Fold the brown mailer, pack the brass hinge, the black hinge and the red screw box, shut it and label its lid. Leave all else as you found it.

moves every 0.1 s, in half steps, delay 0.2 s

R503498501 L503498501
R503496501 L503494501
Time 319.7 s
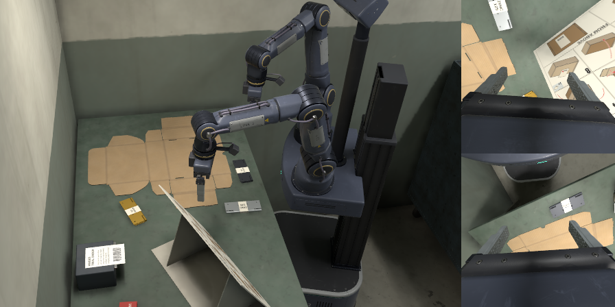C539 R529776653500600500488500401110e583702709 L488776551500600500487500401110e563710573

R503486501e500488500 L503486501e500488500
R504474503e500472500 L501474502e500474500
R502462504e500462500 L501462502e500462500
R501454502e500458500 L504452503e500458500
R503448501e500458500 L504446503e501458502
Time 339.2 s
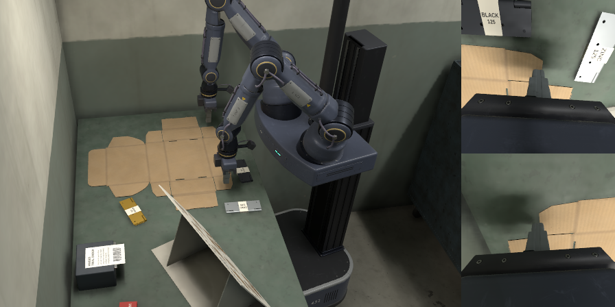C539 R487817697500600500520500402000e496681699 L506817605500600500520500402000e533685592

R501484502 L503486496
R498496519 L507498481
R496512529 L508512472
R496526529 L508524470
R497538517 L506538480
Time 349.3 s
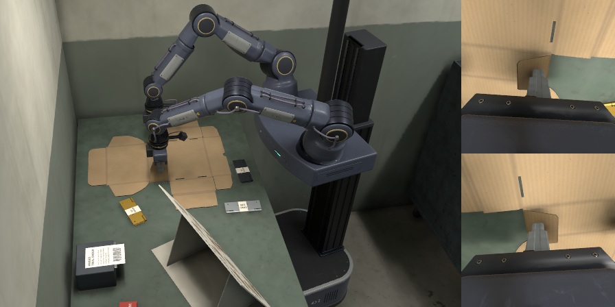C539 R437820661502600492520492402000e481699680 L445820617499600509520509402000e512722595

R503510496497500499500 L501512502
R504504498 L502504499
R502496499 L502494499
R504464498507500501500 L503462501493500499500
R503426496515500504500 L503426501486500498500
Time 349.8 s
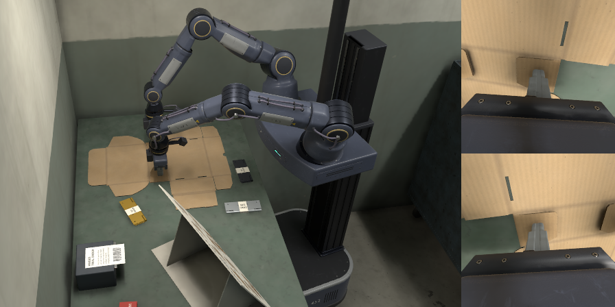C539 R437824659503599486520486403000e479702682 L445824618497599514520514403000e512724594

R505406496518500505500e549442454 L504406503483500497500
R510414502517500503500e548450461 L509414500483500497500
R533446526512500501500e539456494 L542448486488500499500
R561478553e533458526 L578478473
R578492565 L597492467
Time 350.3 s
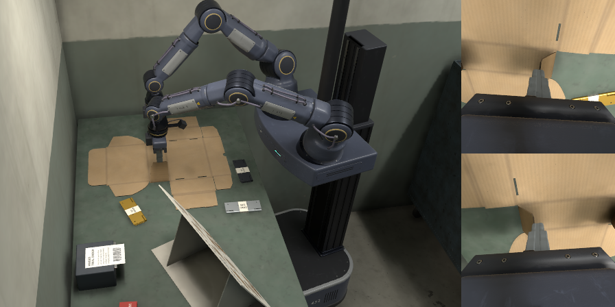C539 R438805659500600499520499402000e491688675 L446805619499600501520501402000e516709599

R580494568 L601494465e542434458
R579496566 L599494466e542442462
R575496564 L597496467501500497500
R577494567 L597496467
R579494566 L595496467
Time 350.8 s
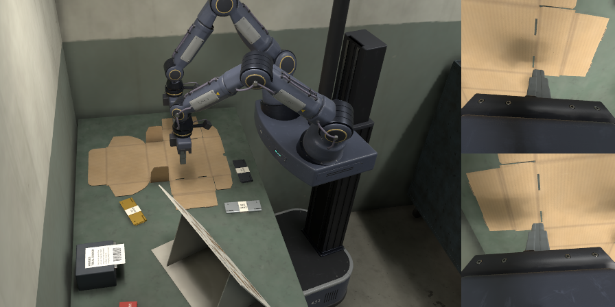C539 R459803677500600500520500402000e500677687 L472803610499600500520500402000e529690590

R579500566 L599500466
R575508564 L595508467
R567530556 L584530471
R557554548 L572554474
R534576530 L546576485
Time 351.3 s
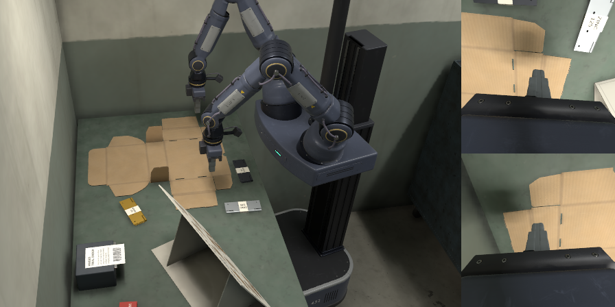C539 R477804694500600500520500402000e507672697 L496804602500600501520501402000e539681585

R519586515 L522586491
R509570505 L510570497
R504540500 L504542500
R503518501 L503518501
R502508499 L502510499
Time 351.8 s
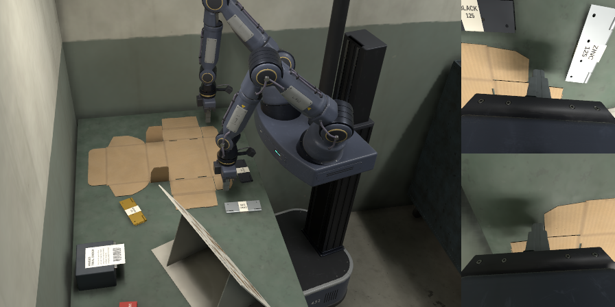C539 R486824701501600500520500402000e490687701 L506823598500600501520500402000e529691588

R502506499 L502508499
R502506499 L501506497
R500504500 L502504499
hold
hold
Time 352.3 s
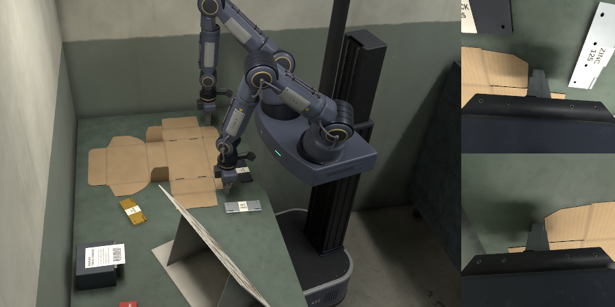C539 R486826701500600500520500402000e489689701 L506826598500600501520500402000e527692588

R504502498 L499502507
R505502496 L498502514
R506502488500500500500 L499502521
R507500483 L500500518
R507494483 L501494511
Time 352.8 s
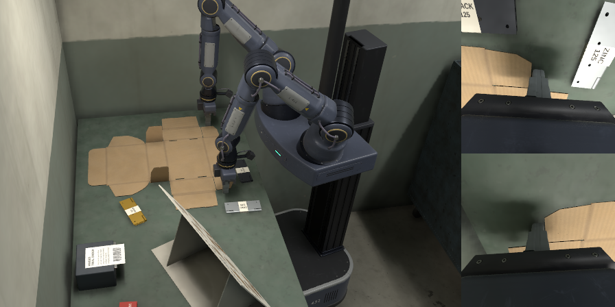C539 R486826701500600500519500402000e489689700 L506826600500600500520500402000e527692590

R506484486 L500484509501502502500
R506474486 L499472512
R507466483 L497466517
R507466481 L496466520
R507468479 L497468521
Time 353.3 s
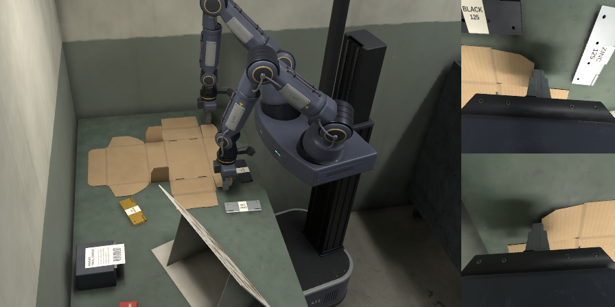C539 R486821699500600501520501402000e493684697 L506821601501600498520498402000e530689592

R507472477 L496472524
R507476479 L497476521
R504488494 L499488507
R501500511 L504500489
R499514525 L506512475
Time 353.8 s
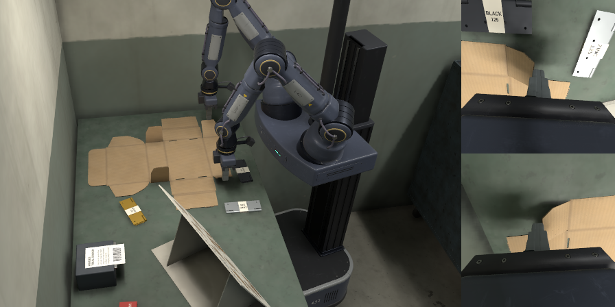C539 R487814696500600501520501402000e499678695 L505814604500600499520499402000e534684592

R498524528 L508524472
R500536518 L507538481
R501544506 L503544492
R502534495 L501534502
R504518489 L500518509
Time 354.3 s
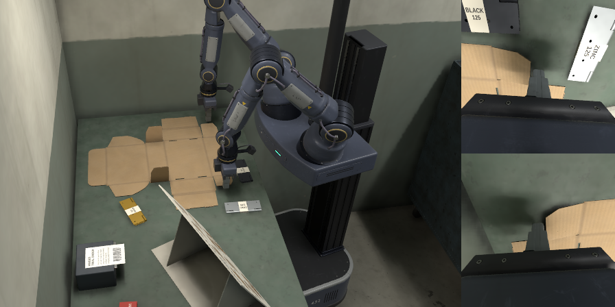C539 R486822701500600500520500402000e492686701 L506822599500600500519500402000e530689589

R504502489 L501502511
R504494489 L501494511
R506484488 L501486511
R506476484 L498478514
R507472479 L498472519
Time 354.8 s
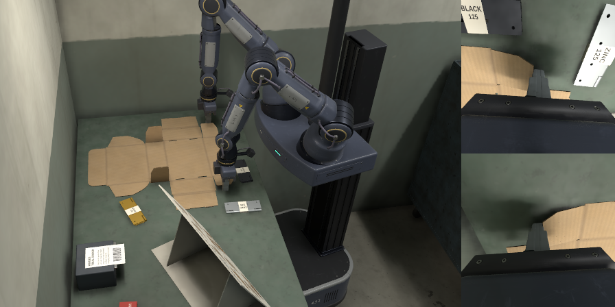C539 R486823699500600500520500402000e490686699 L506823601500600500520500402000e528690592

R508470474 L497470526
R509472464 L495472536
R511476455 L493474546
R513482440 L489482561
R516492428 L485492576
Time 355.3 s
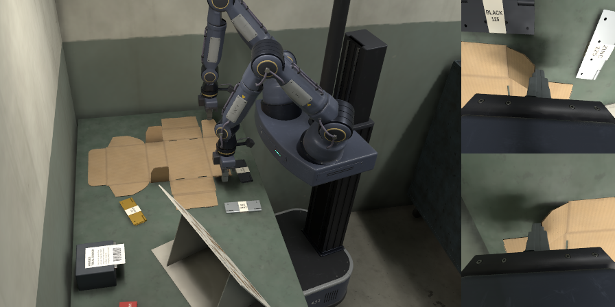C539 R488816694500600501520501402000e496680694 L505816606500600499520499402000e532686593

R515498430496502500500 L486500573504500500500
R516510432491502500500 L490508567510500502500
R513524440488500497500 L493524554512500503500
R510532455486500498500 L494538547514500502500
R505532473486500498500 L496536529514500502500
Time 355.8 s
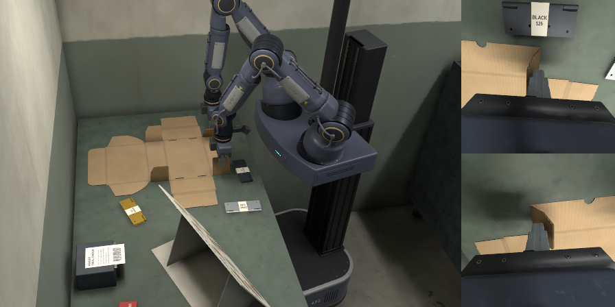C539 R492817675501600495520495402000e497680683 L501817625499600505520505402000e530688602

R505532482486500498500 L499532516512500503500
R505522491 L502522508508500503500
R503512496 L502512504
hold
R502496499 L502496499
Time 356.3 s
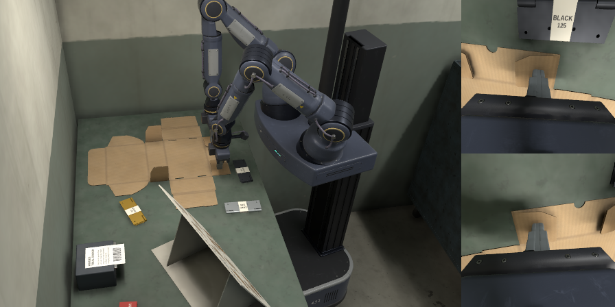C539 R492824671502599487519486403000e489688689 L500824630497599514519514403000e525694601

R504466498507500501500 L502464499493500499500e520474504
R504428498514500502500 L503426501486500498500
R505410496518500505500 L504408503483500497500
R505414496518500505500 L504414503483500497500
R501446497 L501448502488500497500
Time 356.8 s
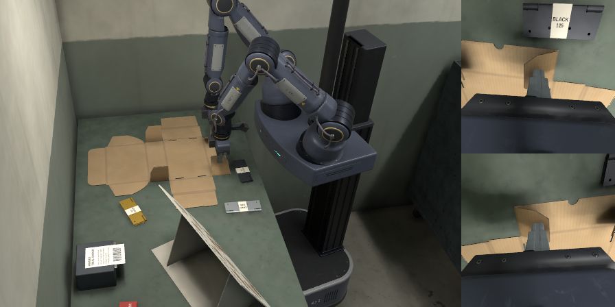C539 R492814670501600493519493402000e498680683 L500813630498600507519507402000e530688602

R500480500504500500500 L500482500
hold
hold
hold
hold
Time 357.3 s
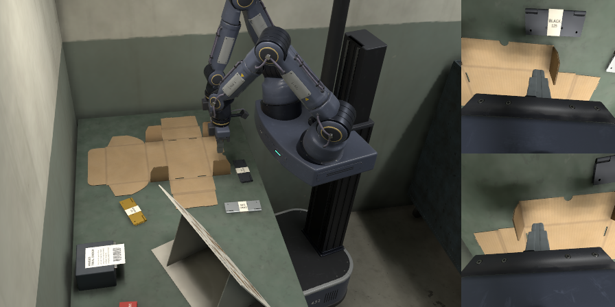C539 R492804670500600500520500402000e513670676 L500804630500600500520500402000e537681605

hold
hold
hold
R484498485489500492540 L518504500
R466496470478500482540 L532512502
R452496465472500478540 L538514506
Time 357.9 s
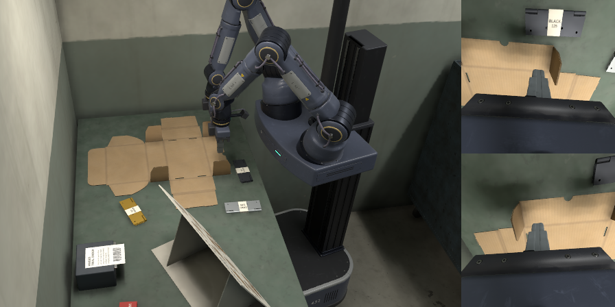C539 R492804670501600499520499402000e511671679 L500804631500600500520500402000e537681606

R446494462472498478540 L540514505
R438494454478496477540 L538514501
R431494444487494477540 L538514500
R432500442503494479540 L534518492
R436508442517494481540 L531524487503500501500
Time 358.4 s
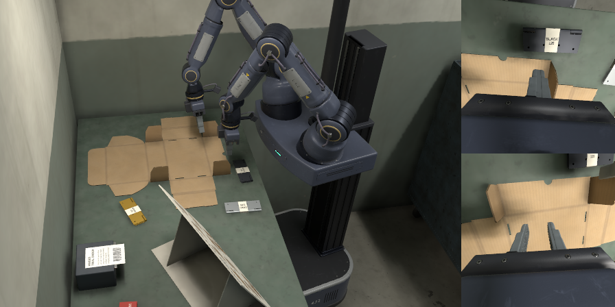C539 R477803659522595478519474405048e496680689 L510809632500600500519500402000e539680610

R452520447527496487540 L522526481
R466530452531498492500 L512526474
R481536460532498493500 L505526473
R488540466530498492500 L502524472
R489550459523500489500 L503514483
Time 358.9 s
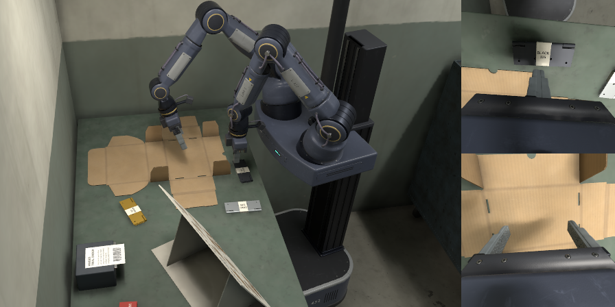C539 R463809645536593498519491402109e488696665 L515815627500600501520501402000e535683610

R490556456515500486500 L502504495
R495540471508500489500
hold
hold
hold
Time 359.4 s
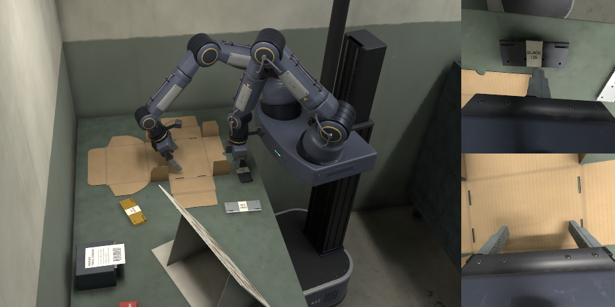C539 R460820636546588514520505402109e483713653 L515818624500600501520501402000e534685609

hold
hold
R500498500 L501500502
R498498501
L500500500
hold
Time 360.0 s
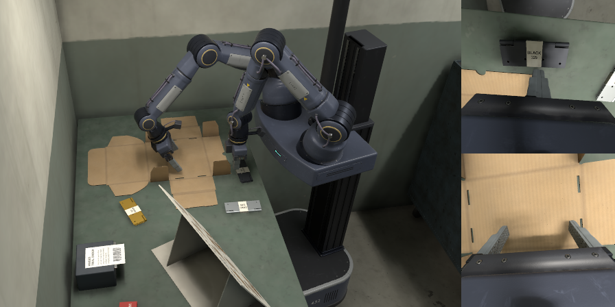C539 R460820636545588513520505402109e483713654 L515818624500600501520501402000e534685609

hold
hold
R504514498 L503498501498498501500
R504528498 L503498501497498499500
R503530501 L493496499
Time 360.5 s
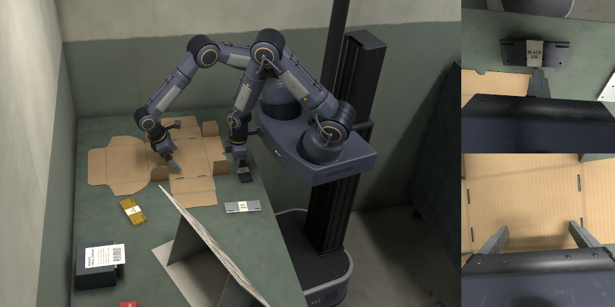C539 R460820636545588513520505402109e483713654 L515818624500600501520501402000e534685609

R502522499 L483494497
R503522501501500502500 L482490495
R503520501 L488484497501500497500
R503518501 L488478497
L485476496501500497500
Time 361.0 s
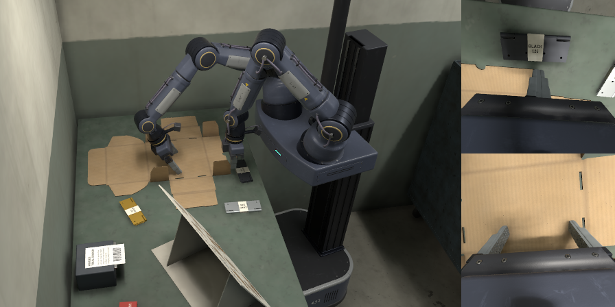C539 R460824636546588511521501402109e481717655 L512816624501600500520500402000e534684607

L481474498501500497500
L474474497501500497500
L469474495501500497500
L466476494501500497500
L461480492
